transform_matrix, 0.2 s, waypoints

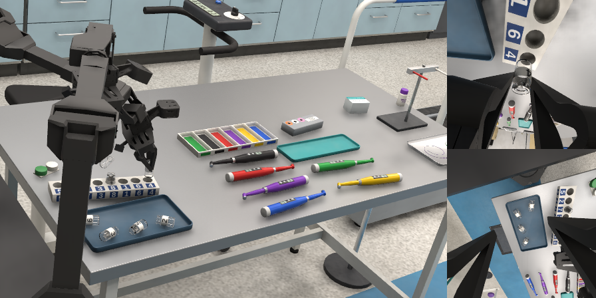R 266 -110 257, 0 -2 -100, 0 100 -2, 66. L 489 10 72, 43 -10 -89, 22 98 -1, 21. Camera -308 -1222 930, 56 68 -47, 82 -55 17
right matrix: -1.000 -0.003 0.004 0.266 -0.003 1.000 -0.015 -0.110 -0.004 -0.015 -1.000 0.257; gripper: 0.066
left matrix: -0.874 0.217 0.434 0.489 0.190 0.976 -0.104 0.010 -0.447 -0.009 -0.895 0.072; gripper: 0.021

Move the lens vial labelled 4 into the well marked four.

right matrix: -1.000 -0.003 0.004 0.266 -0.003 1.000 -0.014 -0.110 -0.004 -0.014 -1.000 0.256
left matrix: -0.876 0.223 0.427 0.489 0.199 0.975 -0.100 0.011 -0.439 -0.003 -0.898 0.069; gripper: 0.017
